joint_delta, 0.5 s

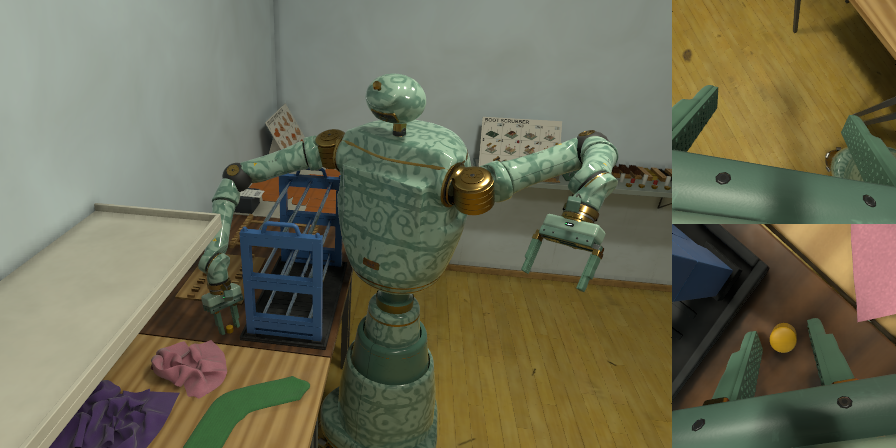R joints 76 46 -114 78 -95 50 -70, 474 -284 16, 3 24 -97, 99 -11 0, 42. L joints 72 145 -61 129 139 -60 -12, 243 527 442, 63 0 -78, -18 -97 -15, 110. Torso joints 386. Base. Camera 1210 754 1004, -68 -57 -46, -65 76 2

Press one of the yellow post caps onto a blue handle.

R505504499508497503504459 B500500500
